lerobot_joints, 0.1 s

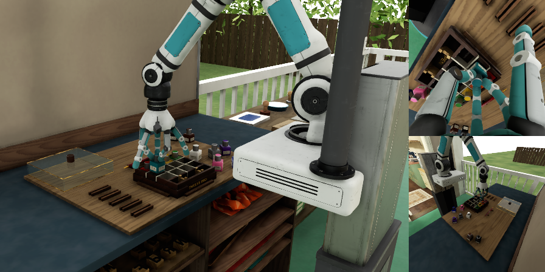R joints -16 23 120 0 37 25, 495 125 109, 0 0 -100, 99 -17 0, 18, tips 0 -16 147, 100 -33 140, 10 14 146, -11 14 146, -90 -29 145. Torso joints 784. Base. Camera -302 942 560, 57 -76 -32, -79 -61 4
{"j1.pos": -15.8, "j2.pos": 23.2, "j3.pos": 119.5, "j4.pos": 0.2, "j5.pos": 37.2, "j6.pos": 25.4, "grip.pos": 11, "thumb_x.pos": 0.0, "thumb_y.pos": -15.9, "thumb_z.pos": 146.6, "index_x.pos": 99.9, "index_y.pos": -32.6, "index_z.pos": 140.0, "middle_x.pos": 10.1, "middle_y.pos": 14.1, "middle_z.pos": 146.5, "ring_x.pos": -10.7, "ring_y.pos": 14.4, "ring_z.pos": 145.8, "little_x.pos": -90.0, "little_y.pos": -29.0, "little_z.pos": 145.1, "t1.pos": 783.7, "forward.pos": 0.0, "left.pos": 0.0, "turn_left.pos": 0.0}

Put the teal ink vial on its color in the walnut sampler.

{"j1.pos": -15.8, "j2.pos": 23.5, "j3.pos": 119.4, "j4.pos": 0.2, "j5.pos": 37.0, "j6.pos": 25.3, "grip.pos": 2, "thumb_x.pos": 0.0, "thumb_y.pos": -10.0, "thumb_z.pos": 143.6, "index_x.pos": 100.1, "index_y.pos": -32.7, "index_z.pos": 140.2, "middle_x.pos": 6.1, "middle_y.pos": 9.5, "middle_z.pos": 143.9, "ring_x.pos": -7.8, "ring_y.pos": 10.6, "ring_z.pos": 143.3, "little_x.pos": -90.5, "little_y.pos": -29.1, "little_z.pos": 144.6, "t1.pos": 783.7, "forward.pos": -0.2, "left.pos": 0.0, "turn_left.pos": 0.0}
